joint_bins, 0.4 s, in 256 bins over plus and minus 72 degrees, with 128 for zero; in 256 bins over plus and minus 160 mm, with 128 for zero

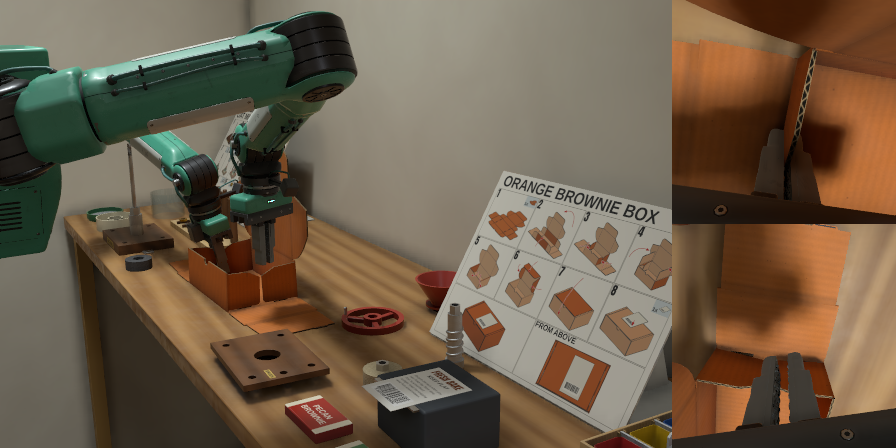R joints 103 21 -117 109 -85 64 -26, 497 -40 109, 0 1 -100, -94 -35 -1, 8. L joints 84 49 -112 119 -120 67 -99, 504 214 21, 22 1 -98, 3 -100 0, 2. Torso joints 715. Base. Camera -32 -1345 521, 45 86 -24, 88 -47 -3

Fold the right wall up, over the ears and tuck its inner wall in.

130 141 124 134 126 128 74 0 128 128 128 128 128 128 128 0 127 128 128 128
